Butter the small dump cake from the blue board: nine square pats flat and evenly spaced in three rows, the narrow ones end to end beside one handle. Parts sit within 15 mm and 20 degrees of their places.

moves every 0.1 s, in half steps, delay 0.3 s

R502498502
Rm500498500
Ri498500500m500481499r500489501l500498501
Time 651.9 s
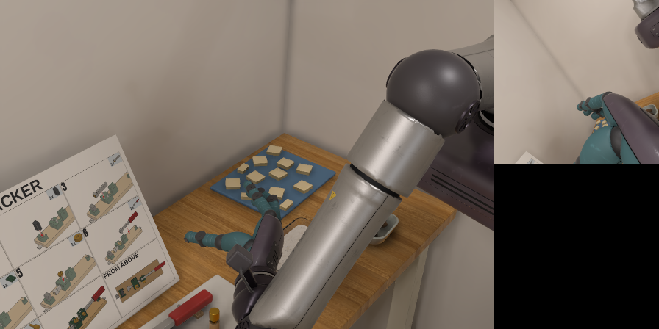C533 R493657457435512575570473565096t515488623i521606624m504606625r487607622l472604602e552591426

Ri496500500m500456485r500458494l502476507
Ri495500500m502445462r502437467l506446496
Rm502459456r503449447l507439468
Ri498500500m502482469r502476456l505461455
Rr501496479l501489465
Rm500499493l500501483
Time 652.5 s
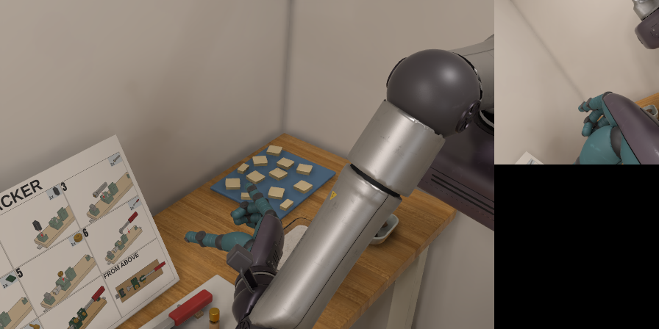C533 R493657457435512575570473565076t515488623i517605624m505553600r488551603l476563606e552590426

Rt500501500i500499500r500501495
R504496507498502502500t500511501i500489501r500501496l501500497
R506492515500506508500t500514501i500488501
R511482530498512517500t500514499i499485495
R517472547498518525500t500511493i500486488
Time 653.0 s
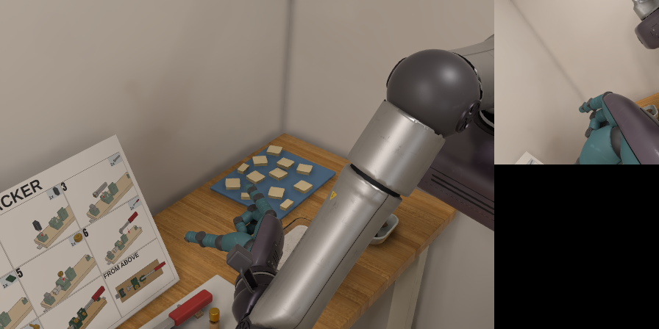C533 R493657457435512575570473565070t515489623i516604624m506544575r490540568l478539561e552590426

R522464559495524534500t500513485i500487483
R525464564494526538500t500511485i501490488
R526466562495528540500t501511489i500497494
R528470559494528538500t501505495i501497499
R528474557495530540500t500504498
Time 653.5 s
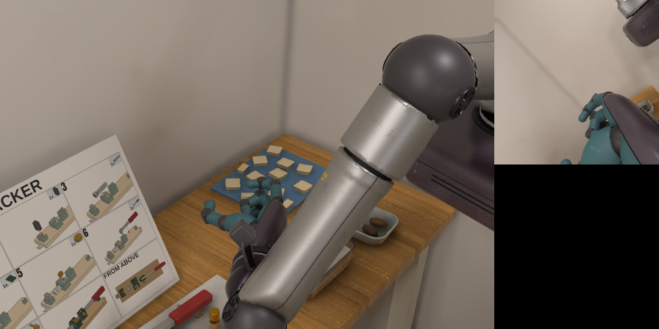C533 R496652465443504582581486557034t516512614i516579611m506543575r490540566l479539560e551587429

R527478555495530540500t501506498i501494498m500500498r500500498l500500498
R527482553495530540500t500502499i500497499m500500499r500500499l500500499
R528486551494528538500t501506499i501493498m500500497r500500498l500500498
R528492549494528538500t500499500i500499500m500500501r500500501l500500501
R527496547494528538500t500497501i500502501
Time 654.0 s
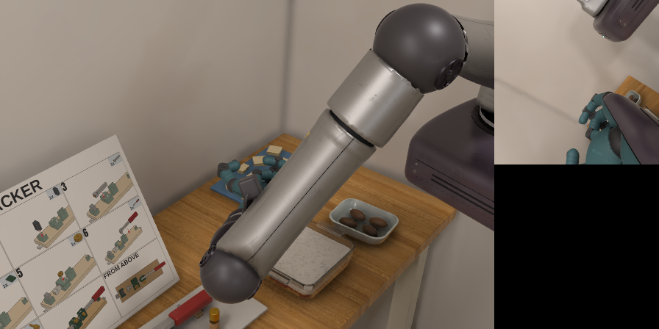C533 R502646477461493592591513539021t517522606i517573607m506543574r490540565l479539559e548580434

R527500545495528540500e492484518
R526502541495528540500
R525508539495528540500
R523512538495528540500
R521516538494530538500
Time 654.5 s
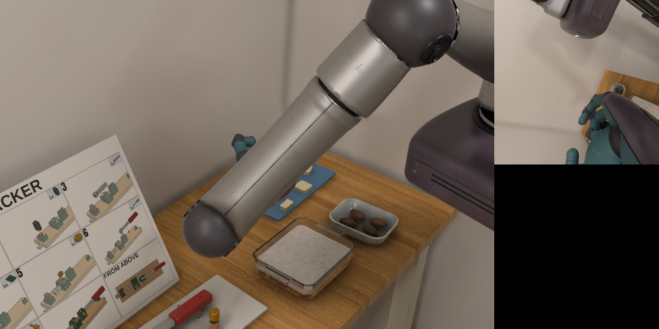C533 R509645488484489598589541519022t517521606i517573607m506543574r490540566l479539559e546575439

R520520534494528538500
R520522534494528538500
R520526532495528540500
R517528531495528540500
R515532531495528540500
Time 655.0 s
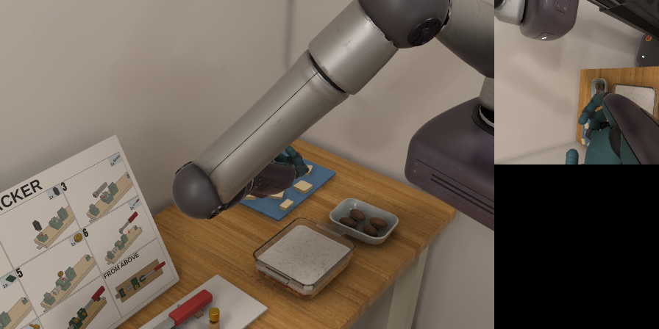C533 R514648495508491599576565500023t517520606i517573607m506543574r490540566l479539560e544571444

R513534530495528540500e494490518
R513538530495528540500e494492518
R513540530495528540500e494492518
R511542530495528540500e493490522
R509544531493528541500e491490523
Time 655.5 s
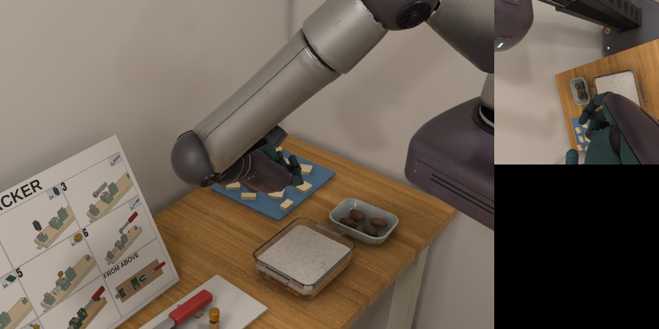C533 R518655502530500596552584484023t517520606i517573607m506543574r490540566l479539560e543568449

R507546529493528541500
R505548530495528540500
R505548532495528540500
R503550532494528538500
R504550534495528540500
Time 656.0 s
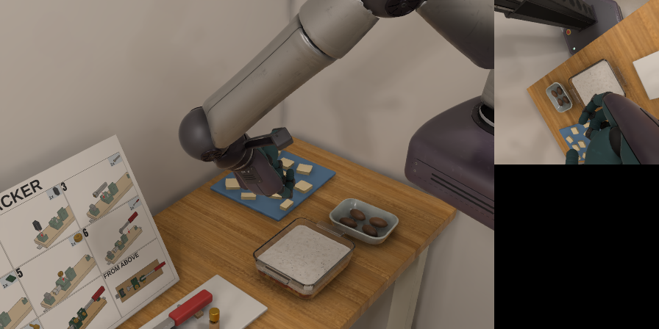C533 R520665508547515587521594473023t517520606i517573607m506543574r490540566l479539560e541566453

R502550534495528540500
R500550537495528540500
R498548537495528540500
R499548539495528540500
R499548541495528540500
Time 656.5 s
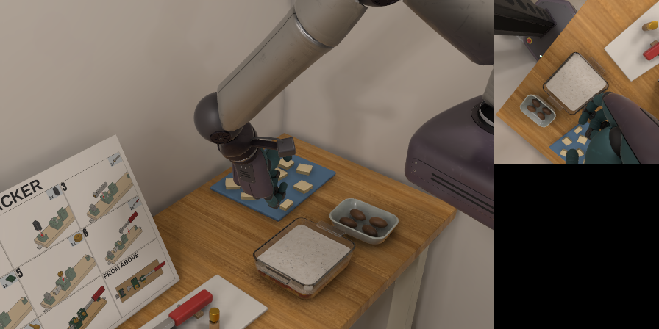C533 R520677514557533575488594468023t517520606i517573607m506543574r490540566l479539560e539565459

R500548543495526540500
R498548546495526540500e484502547
R496546546495528540500
R497546550495528540500
R500542551495528540500
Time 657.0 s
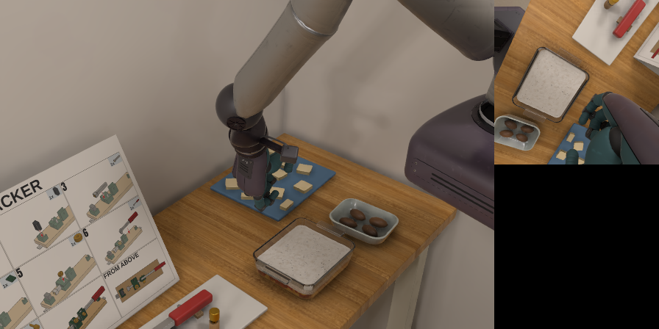C533 R519688522559552562455585471023t517520606i517573607m506543574r490540566l479539560e536564467

R500540555495528540500
R501538557495528540500
R500538562495528540500
R502536563495528540500
R503534567495528540500
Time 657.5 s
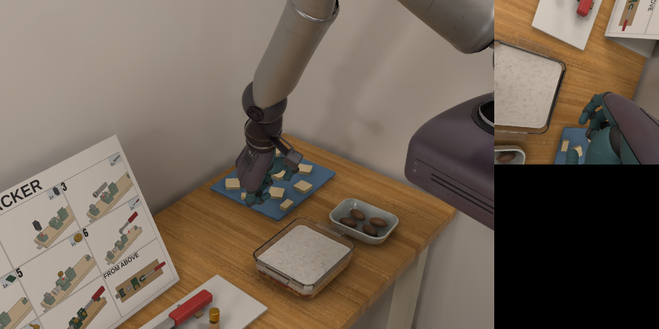C533 R518699533552571547428566481023t517520606i517573607m506543574r490540566l479539560e532564482

R504530569495528540500
R504528571495528540500
R505524575495528542500
R507520576495528542500
R510518580495528542500
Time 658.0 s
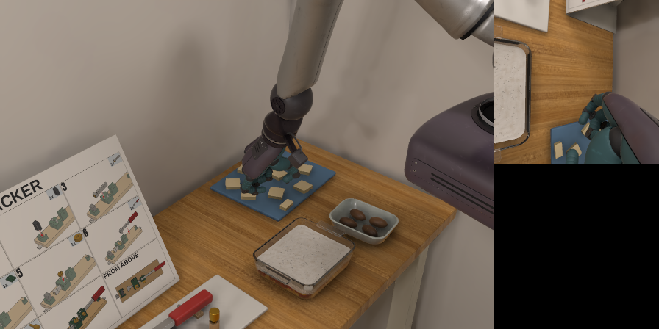C533 R517707546538585535410542496023t517520606i517573607m506543574r490540566l479539560e535564514

R513516581495528540500
R515514583495528540500
R515510573495524534500
R513506557498518527500
R508502535500512516500
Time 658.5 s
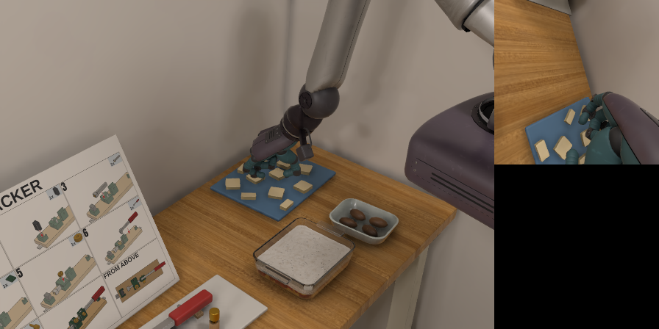C533 R518712563518595526402515514023t517520606i517573607m506543574r490540566l479539560e553571550

R504500518500506508500
hold
hold
hold
hold
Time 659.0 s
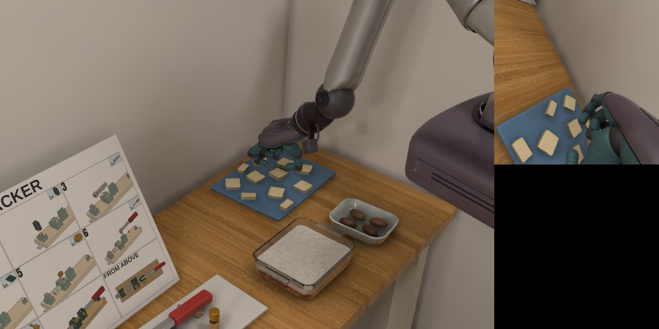C533 R519713572506597523403500525023t517520606i517573607m506543574r490540566l479539560e568578564

hold
R503500497
R505500497
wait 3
R502508502
R505522503
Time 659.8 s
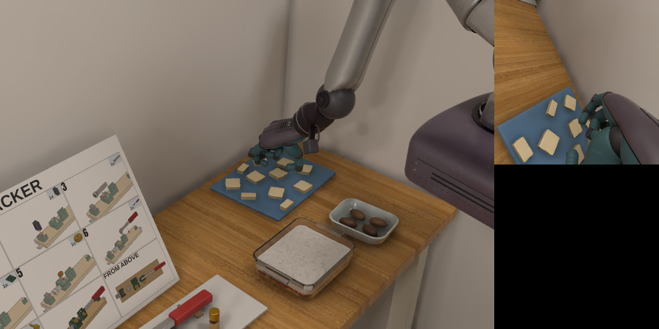C533 R519713572506597523403500525023t517520606i517573607m506543574r490540566l479539560e568578564

R505546505
R505562505
R505560503
R504546501
R504526499
hold
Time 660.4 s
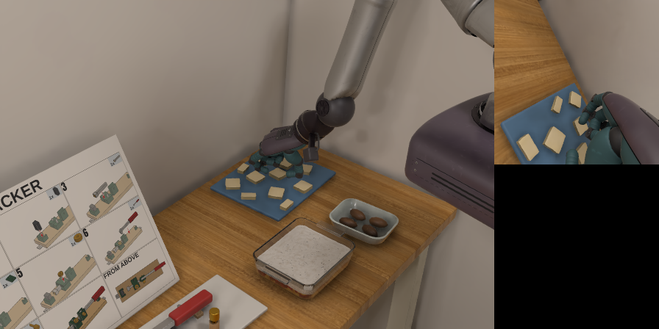C533 R520720573506597523403500525023t517520606i517573607m506543574r490540566l479539560e568584566

hold
hold
hold
hold
hold
R500498500
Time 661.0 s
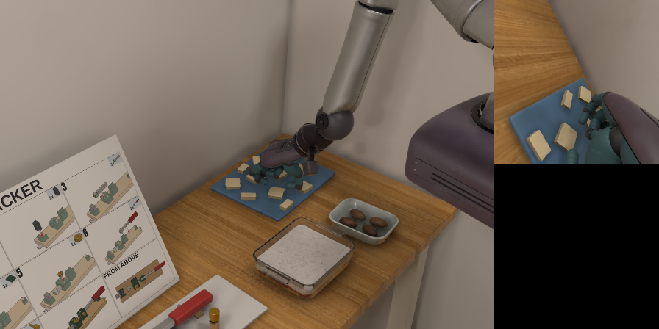C533 R520726573506597523403500525023t517520606i517573607m506543574r490540566l479539560e567591568

Re507502505
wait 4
R502500500500498500500
R502502500500496500500
R502506500
R502508500500494500500
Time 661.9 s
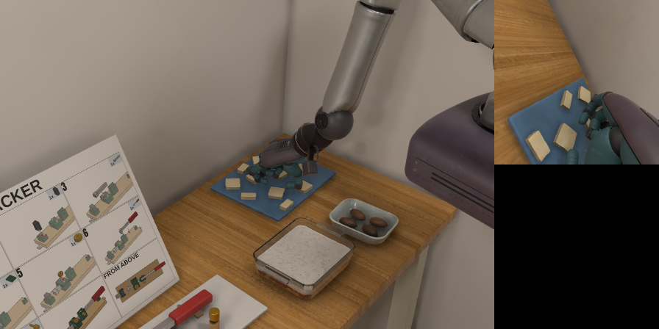C533 R520726573506597523403500525023t517520606i517573607m506543574r490540566l479539560e568591568

R502510500
R502510500
R502510500
R502510500
R502510500
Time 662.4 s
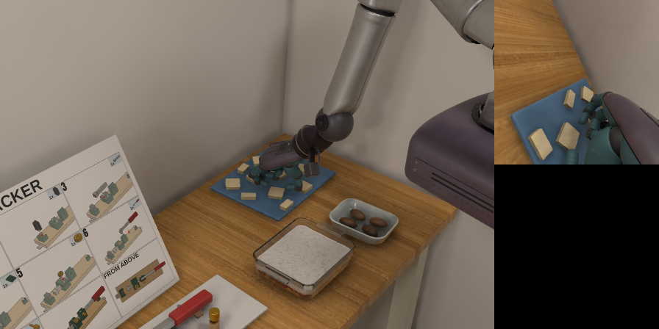C533 R520728573506597523402500522023t517520606i517573607m506543574r490540566l479539560e569592569

R502512500
R502510498
R502510500
R502508500
R502508500
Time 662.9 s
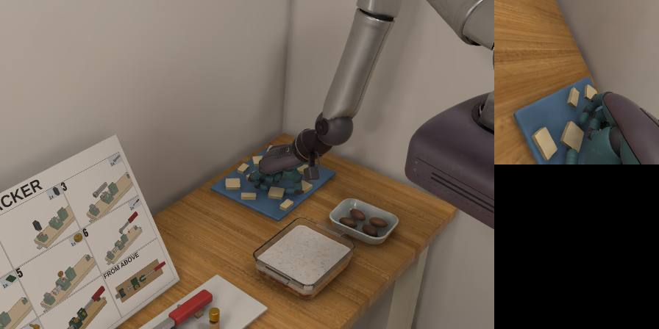C533 R520730573505597523402500522023t517520606i517573607m506543574r490540566l479539560e568595569

R502506500
R502508498
R502498500i499501501
hold
Ri499502502
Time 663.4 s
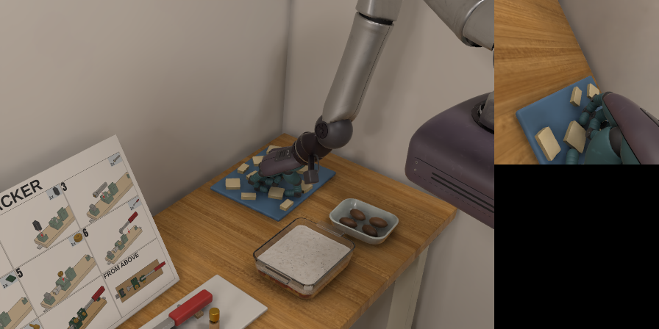C533 R520732573505597524402500522023t517520606i517572607m506543574r490540566l479539560e568597570

hold
R502500498
hold
R502500498
R502498498
R502494498498498500500t500505500i500496501
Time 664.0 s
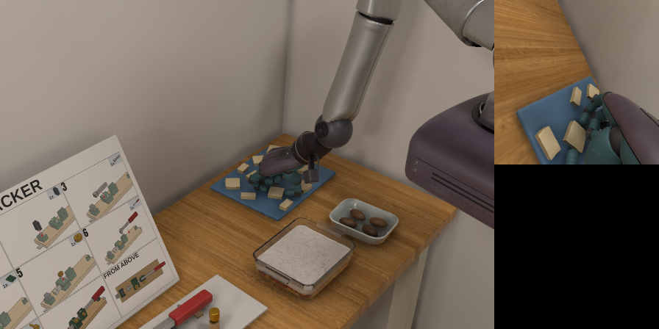C533 R520731573505597523402500522023t517520606i516573608m506543574r490540566l479539560e568596570

Ri501495500
Ri501494500
Rt501503500i501494499
Rt500501500i500497500
Rt500499499i500498498m500500499r500500499l500500499
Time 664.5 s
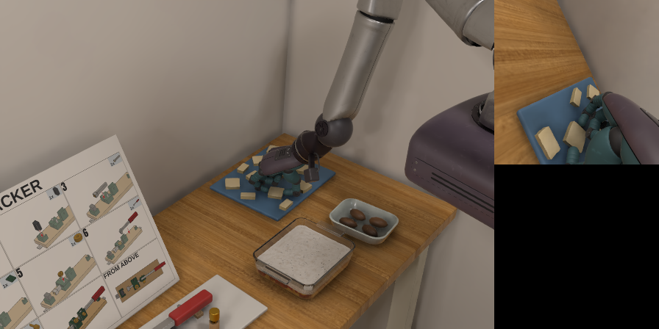C533 R520731573505597523402500521017t517524607i517570608m506543574r490540566l479539560e569596570

Rm500500497r500500497l500500498
Rt500502499i500497499l501500497
Rm500500497r500500497
Rm500500497r500501498l500501498
Rr500501498
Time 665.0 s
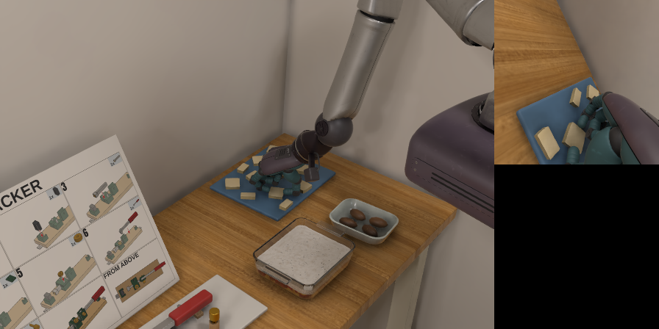C533 R520731573505597523402500521016t517523606i517567607m506543572r490540564l478539558e569596570

Rl500501499
Rm500500499
R502492500
R502476500
R502450491500502500500
R505420476500506498500
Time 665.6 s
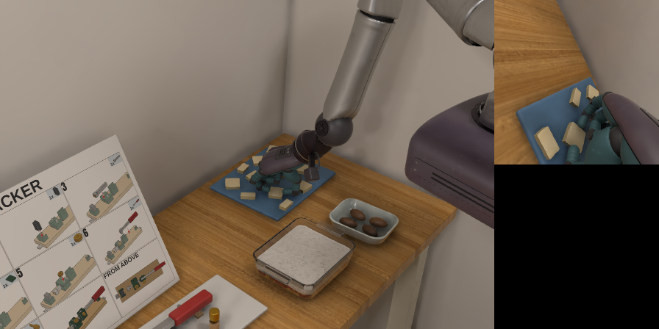C533 R520731573505597523402500521015t517525606i517567608m506544569r490541561l479540555e569596570

R508408447497510497500
R515420414496514493500
R519446385494518491500
R521472370495522489500e423464432
R522488364495524487500
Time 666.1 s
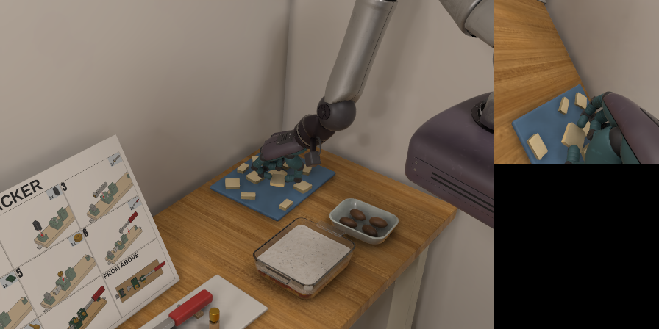C533 R520718568507597522403501524015t517525606i517567608m506544568r490541561l479540555e568584566

R522496364495524487500
R523500361493522487500
R523500361493522489500e429512430
R525500361493522489500e433516431
R524498363493524489500e436518428
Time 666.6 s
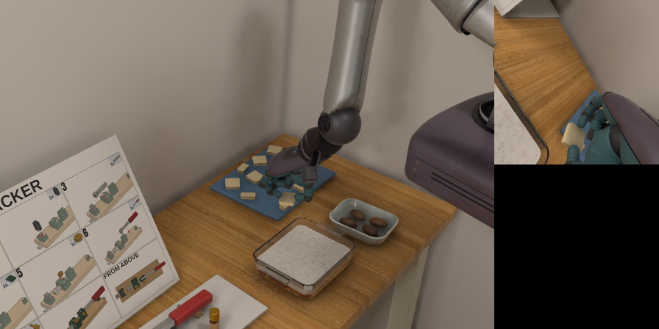C533 R524713540517597516409510539015t517525606i517567608m506544568r490541561l479540555e552576552

R524500365493524487500e440524428
R523508367493524487500e443534431
R520518389493520489500
R514530425496516493500
R508532463
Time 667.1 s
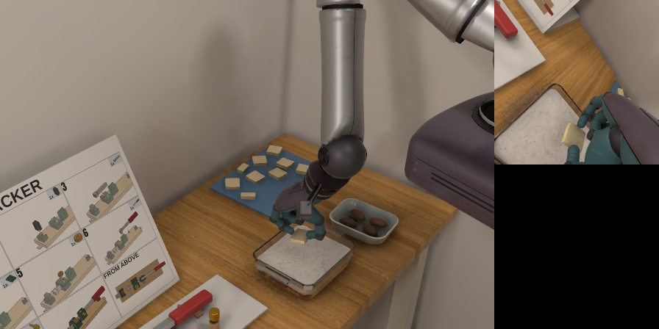C533 R529713511527596507418519554015t517525606i517567608m506544568r490541561l479540555e538579537

R505522487
R503510497498502498500
hold
hold
hold
